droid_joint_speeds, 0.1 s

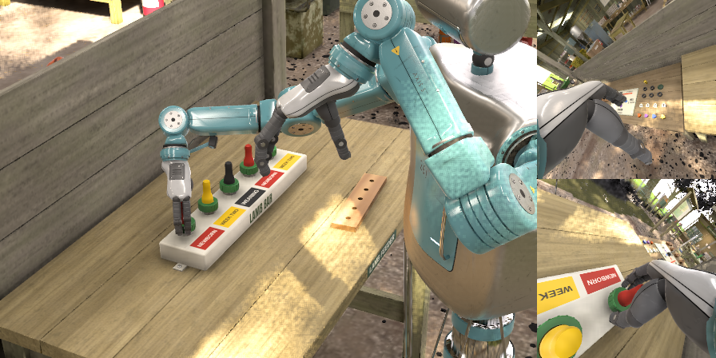R joints 57 34 -23 42 76 -89 -89, 554 -368 74, 0 0 -100, 23 97 0, 52, tips 15 13 124, 24 80 125, 6 80 126. L joints 115 45 -54 100 81 -114 49, 459 251 530, 0 0 -100, -100 0 0, 96, tips 15 12 123, 21 -106 124, 4 -106 125. Torso joints 332. Base. Camera 764 1272 1087, -21 -85 -48, -97 25 -2

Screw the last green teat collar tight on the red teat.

[0.06, -0.03, -0.02, -0.11, -0.02, -0.03, -0.05, 0.45, 0.000, 0.000, 0.000, 0.000, 0.000, 0.000, 0.000, 0.000, 0.000, -0.01, 0.01, 0.00, -0.02, -0.01, 0.02, -0.02, 0.00, 0.000, 0.000, 0.000, 0.000, 0.000, 0.000, 0.000, 0.000, 0.000, 0.000, 0.000, 0.000, 0.00]
